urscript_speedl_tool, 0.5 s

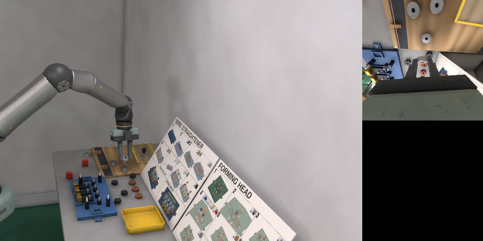R -187 726 1539, 8 98 -20, 88 3 48, 27. Base. Camera 807, 2 33 94, 100 -7 0

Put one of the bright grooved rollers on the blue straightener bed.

speedl(in_tool([-0.093, -0.221, 0.029, 0.78, -0.45, 1.37]), a=5)
rq_move(221)
set_base([0.000, 0.000, 0.000])
